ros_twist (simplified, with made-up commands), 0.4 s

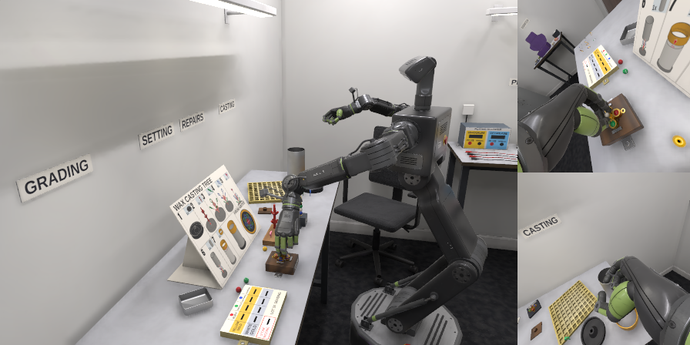R 508 -97 320, 28 77 -57, 94 -35 -1, 8, tips 18 30 106, 18 64 107, 6 43 74, -10 40 66, -21 39 59. L 229 725 58, -1 0 -100, 35 -94 -1, 0, tips 13 -39 123, 24 -58 126, 6 -49 123, -10 -40 60, -21 -40 55. Base. Camera -376 1607 697, 59 -74 -32, -79 -61 -3

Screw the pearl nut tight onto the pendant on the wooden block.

right_twist: {linear: {x: -0.001, y: 0.001, z: 0.001}, angular: {x: 0.00, y: 0.00, z: 0.00}}
right_gripper: {position: 0.008}
right_thumb: {thumb_x: 0.000, thumb_y: 0.000, thumb_z: 0.000}
right_index: {index_x: 0.000, index_y: 0.000, index_z: 0.000}
right_middle: {middle_x: 0.000, middle_y: 0.000, middle_z: 0.000}
right_ring: {ring_x: 0.000, ring_y: 0.000, ring_z: 0.000}
right_little: {little_x: 0.000, little_y: 0.000, little_z: 0.000}
left_twist: {linear: {x: -0.006, y: 0.001, z: -0.002}, angular: {x: -0.02, y: 0.01, z: -1.96}}
left_gripper: {position: 0.000}
left_thumb: {thumb_x: 0.004, thumb_y: 0.001, thumb_z: 0.002}
left_index: {index_x: 0.000, index_y: 0.000, index_z: 0.000}
left_middle: {middle_x: 0.000, middle_y: 0.000, middle_z: 0.000}
left_ring: {ring_x: 0.000, ring_y: -0.002, ring_z: -0.004}
left_little: {little_x: -0.003, little_y: -0.002, little_z: -0.007}
cmd_vel: {linear: {x: 0.000, y: 0.000}, angular: {z: 0.000}}
